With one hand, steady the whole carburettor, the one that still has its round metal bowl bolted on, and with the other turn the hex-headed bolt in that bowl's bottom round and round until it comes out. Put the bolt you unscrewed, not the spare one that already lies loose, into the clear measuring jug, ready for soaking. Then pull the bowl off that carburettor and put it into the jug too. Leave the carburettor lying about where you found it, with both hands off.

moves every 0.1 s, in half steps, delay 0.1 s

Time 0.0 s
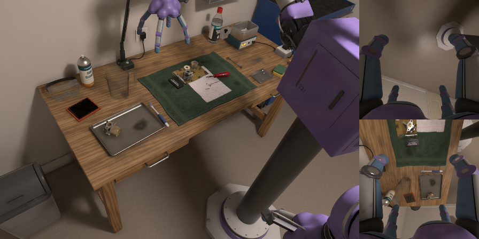C548 R496653509500600500481500402196t500390679i609500679m500609679r391500679 L576653283500600500471499596195t500610679i610500679m500390679r390500679

hold
Ri503500499r497500499
Ri513500494r487500494
Ri523500489r477500489
Ri530500482r470500482
Ri521500487r479500487
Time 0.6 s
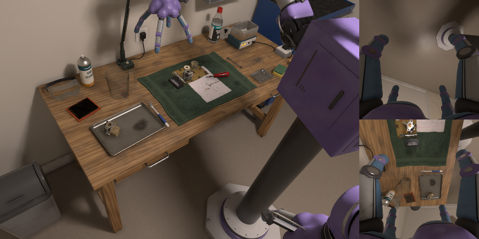C548 R496653509500600500481500402196t500390679i627500671m500609679r373500671 L576653283500600500471499596195t500610679i610500679m500390679r390500679

Ri514500489r486500489
Ri506500495r494500495
hold
hold
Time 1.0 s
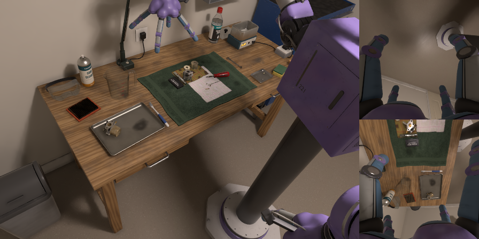C548 R496653509500600500481500402196t500390679i646500658m500609679r354500658 L576653283500600500471500596195t500610679i610500679m500390679r390500679

Li503500499r497500499
Li513500495r487500495
Li523500489r477500489
Li529500483r471500483
Li522500484r478500484
Li511500491r489500491
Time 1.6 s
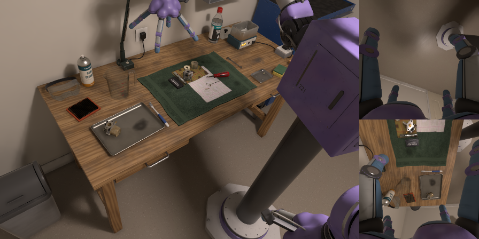C548 R496653509500600500481500402196t500390679i646500658m500609679r354500658 L576653283500600500471499596195t500610679i633500668m500390679r367500668

Li505500496r495500496
hold
Rt500501500m500499500 Lt500499500i505500495m500501500r495500495
R487508497491498504500t500512500m500488500 L498500502503492503500t500488500m500512500
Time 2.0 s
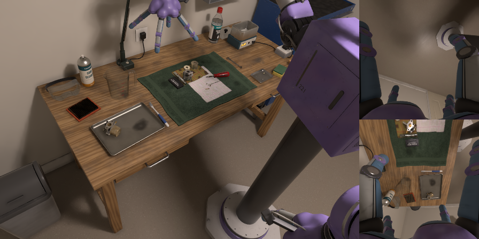C548 R496653509500600500481500402196t500390679i646500658m500609679r354500658 L576653283500600500471499596195t500610679i644500660m500390679r356500660

R467522489477494509500t500512500 L498500502508480508500t500488500m500512500
R450530487467494516500t500510499m500490499 L497502505513472511500t500490500m500511500
R440532487464494521500t500506500m500490500 L494504508517468512500t500494500m500511500
R436532490462496523500t500505500m500489500 L491504512517466512500t500495500m500511500
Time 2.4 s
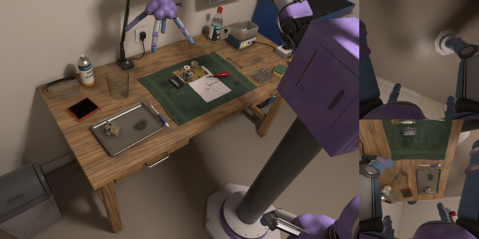C548 R490657506494599486484485402174t500403679i646500658m500597679r354500658 L576653284494600506459493591174t500597679i646500657m500403679r354500657

R439530491464498523500t500505500m500488500 L489504513517468511500t500495500m500511500
R443526494466500524500t500507500m500489500 L487506513518472508500t500493500m500511500
R446524498471502525500t500508500m500489500 L485506514518474506500t500492500m500511500
R446522496471502525500t500508500m500488500 L485506516516472507500t500492500m500511500
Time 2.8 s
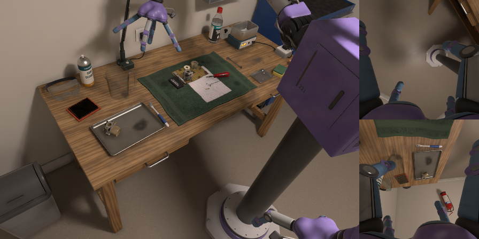C548 R477663504479590461491458409153t500411679i646500658m500583679r354500658 L573654287484597516440477577153t500589679i646500657m500417679r354500657

R444522498471504527500t500508500m500488500 L481506517518472506500t500492500m500511500
R443520501472508529500t500508500m500488500 L478510519521472503500t500492500m500512500
R439526502472510529500t500508500m500488500 L474510522521472503500t500492500m500512500
R449518501475510526500t500508500m500488500 L479508517519476504500t500492500m500512500
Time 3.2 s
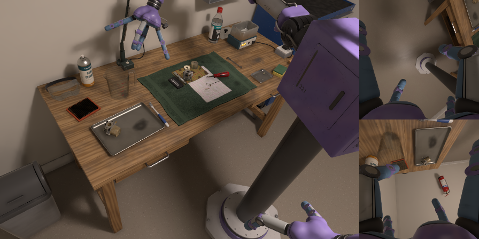C548 R465667503462574445499440420128t500421679i646500658m500568679r354500658 L568656291476594526427465559128t500579679i646500657m500431679r354500657

R465508498482508520500t500508500m500488500 L486506509515482503500t500492500m500512500
R474508504489508515500t500511500m500488500 L488504509510488500500t500490500m500512500
R480508504492506512500t500512500m500487500 L488502511508490500500t500488500m500506500
R482504502492506512500t500512500m500494500 L490504509510490498500t500488500m500505500
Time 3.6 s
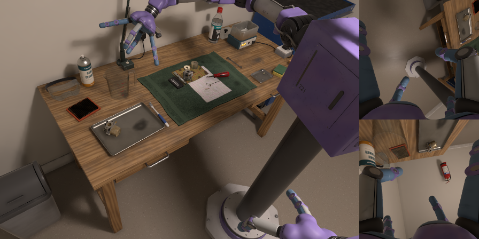C548 R457669503449559438504429429102t500433679i646500658m500554679r354500658 L565657294470590532420458543102t500568679i646500657m500445679r354500657

R482504502492506510500t500512500m500495500 L488504509510492498500t500487500
R482506504492506510500t500512500 L486502509508492500500t500493498i498500502m500512497r502500502
R482504500492506510500t500502499m500495499 L487504507508490500500t500497500i500500501m500501500r500500501
R483502498492506510500t500512496i497500502m500480493r503500502 L489504507510490500500t500497500
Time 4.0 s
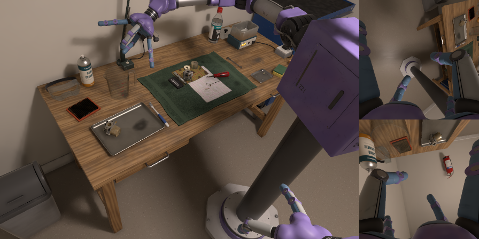C548 R453670504442552437507426433077t500449679i646500658m500546679r354500658 L562657296469588536417457535080t500552679i646500657m500452679r354500657

R482506502492506510500t500503499i499500500m500496499r501500500 L487502507510492500500m500495501
R476508501489508515500t500515496i496500503m500483493r504500503 L482504512512488499500t500498500
R465506500484516522500t500497501i502500498m500507502r498500498 L473510518520480496500
R455506500480522527500t500497502m500511503 L465512526527476494500
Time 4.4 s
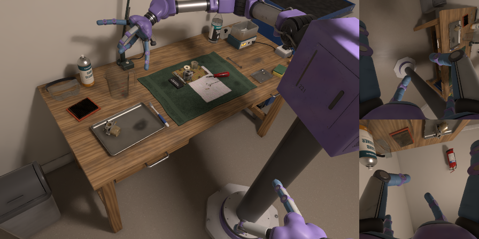C548 R448671504435542437511423437056t500458676i643500659m500533675r357500659 L559658298467585541414455525079t500550679i646500658m500451679r354500658

R451508499478526532500t500495503i503500498m500514505r497500498 L457512528531474493500
R449502493478530532500 L451510530533472491500
R450496489478534532500 L448510534536472488500
R449490483478540530500 L445512537538474485500
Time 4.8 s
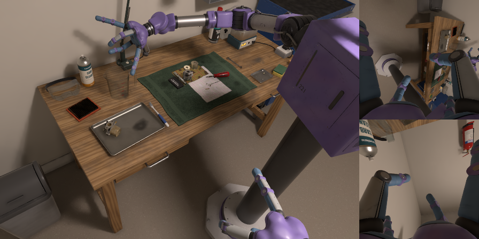C548 R438671504418518445517417447069t500455679i647500657m500544679r353500657 L551660305464578551409459498079t500550679i646500658m500450679r354500658

R449486475477546526500 L441512538539474483500
R453478472478546521500 L441510540537476481500
R468476477483534514500 L458506530528484487500
R481482482491522504500 L475502516517492494500
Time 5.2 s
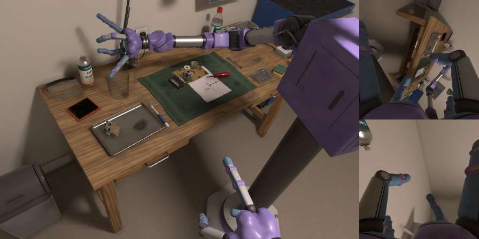C548 R427667500404495471519413455069t500455679i646500658m500544679r354500658 L539662313463567564407476472079t500550679i646500658m500450679r354500658

R490490482496514499500 L486500509512494497500
R488496482495512497500 L484500510509494496500
R488494482495512497500 L484502512507496496500
R488492484495512497500 L486502511507496496500
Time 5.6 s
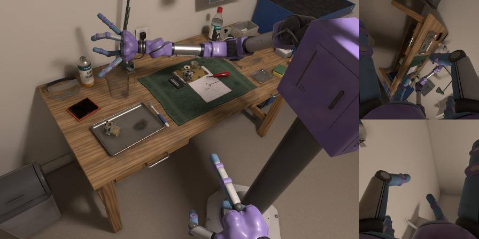C548 R423664497402492484515411457069t500455679i646500658m500544679r354500658 L534663316462562568408483465079t500550679i646500658m500450679r354500658

R489490486496512499500 L486502509509496494500
R491492486496512499500 L486502509509496494500
R489492486494512499500 L486502511509496496500
R491492486494512499500 L486500509509496496500
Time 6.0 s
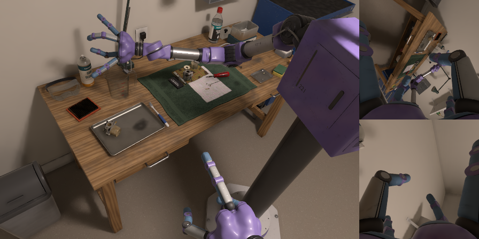C548 R421663494401493493510409459069t500455679i646500658m500544679r354500658 L531663319463560571408489462079t500550679i646500658m500450679r354500658

R486494474494516493500 L476502514512494491500
R476496450493522479500 L459504526519490485500
R469498427492524465500 L443506538526492478500
R471516410497518451500 L419508549531494466500
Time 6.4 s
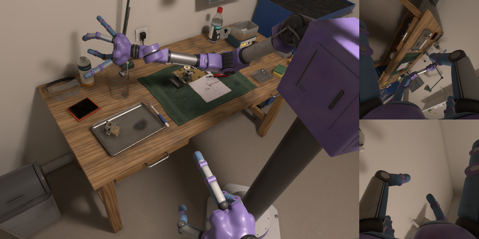C548 R418662489400499505499407463069t500455679i646500658m500544679r354500658 L528663321460554574411496455079t500550679i646500658m500450679r354500658

R477540399503508440500 L393510563535496457500
R486560394508496435500 L370514577537504448500
R497574398513486431500 L346516590538514442500
R512584409517478430500 L321522606537524436500
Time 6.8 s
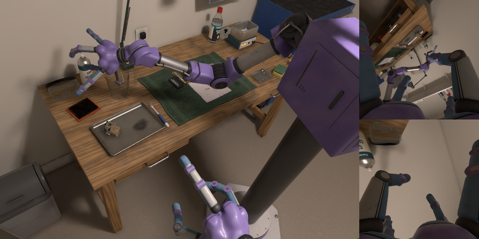C548 R413670469408538512461416463069t500455679i646500658m500544679r354500658 L523662325449539577421514440079t500550679i646500658m500450679r354500658

R524588417517472430500 L293526625539532430500
R537592428517468430500 L266534642540542425500
R549592437517464432500 L240542666543554429500
R560588447516460433500 L209552689552556423500
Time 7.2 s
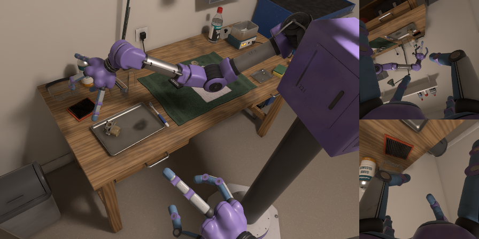C548 R418691450436576504435449443069t500455679i646500658m500544679r354500658 L519661325440534573436535431079t500550679i646500658m500450679r354500658

R570582457514458433500 L186564715552570431500
R573570467513458440500 L164572734554578432500
R571556478510462446500 L145580753551586435500
R559538489507470457500 L132582766549590436500
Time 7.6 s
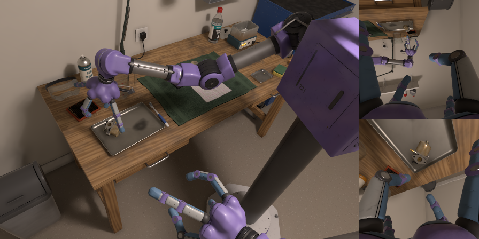C548 R434709439476597500442486420069t500455679i646500658m500544679r354500658 L516660324432531567459559430079t500550679i646500658m500450679r354500658

R546526494503476469500 L122586777546596440500
R534518496503484477500 L115588780543600445500
R524512499502490483500 L112590787544600443500
R512504499500494492500 L110590786538604450500
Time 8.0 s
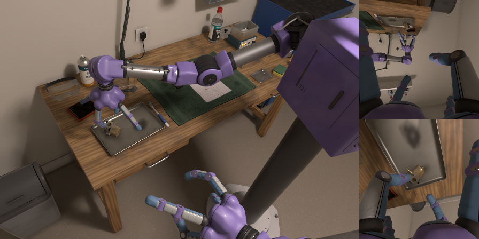C548 R445715437500600501457501410069t500455679i646500658m500544679r354500658 L516660325431530565470570435079t500550679i646500658m500450679r354500658

hold
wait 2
R500500500 L500500500500500500500
hold
hold
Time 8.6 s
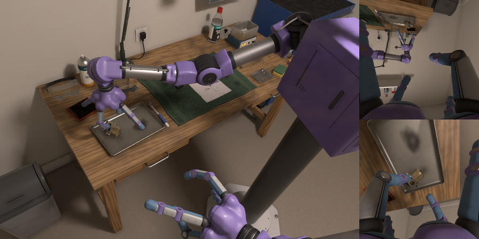C548 R447715437504600502459503409069t500455679i646500658m500544679r354500658 L517660325430530565472572437079t500550679i646500658m500450679r354500658

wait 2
L504500499
L517498492502502498500
L535496482503504495500
L551494474503506495500
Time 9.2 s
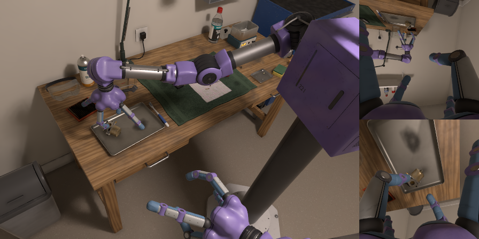C548 R447716437504600501459503409069t500455679i646500658m500544679r354500658 L519660324431530566472573437079t500550679i646500658m500450679r354500658

L561496472503508495500
L559498472
L556500475502506500500
L547498479502504502500
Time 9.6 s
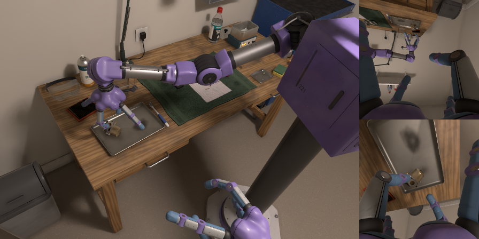C548 R447715437504600501459503409069t500455679i646500658m500544679r354500658 L531660319434531569472575440079t500550679i646500658m500450679r354500658

L539498481501502504500
L534496486502502508500
L526496490503502512500
L517494494503502514500
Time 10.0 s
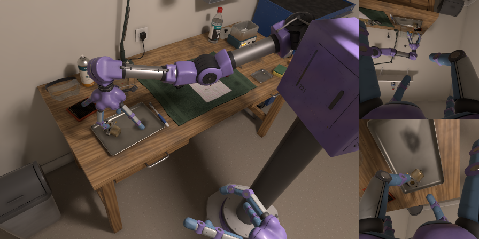C548 R447715437504600501459503409069t500455679i646500658m500544679r354500658 L539659315434526571467574442079t500550679i646500658m500450679r354500658

L512492497504500516500
L508490500505500515500
L505490503505500515500
L497492507505500515500
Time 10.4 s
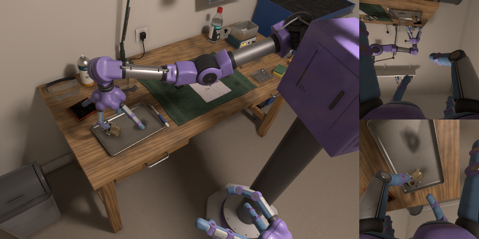C548 R447715437504600501459503409069t500455679i646500658m500544679r354500658 L542657315432517571459572444079t500550679i646500658m500450679r354500658

L494492510505502515500
L488494511505504515500
L479498515505506513500
L465506518505504513500
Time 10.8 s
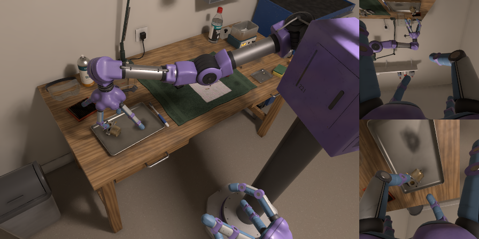C548 R447715437504600502459503409069t500455679i646500658m500544679r354500658 L542654316431507572452569447079t500550679i646500658m500450679r354500658

L452514523505502511500
L443518527504502509500
L435520531
L429524532502502500500
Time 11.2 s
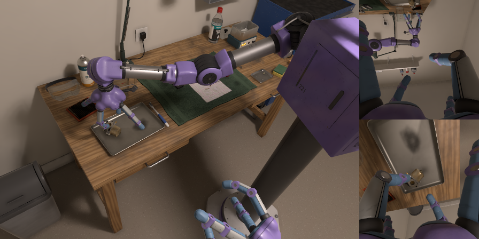C548 R447715437504600502459503409069t500455679i646500658m500544679r354500658 L536655319433501574446568450079t500550679i646500658m500450679r354500658

L424526534501504496500
L423526532502504491500
L427526531502504489500
L427524533501504487500
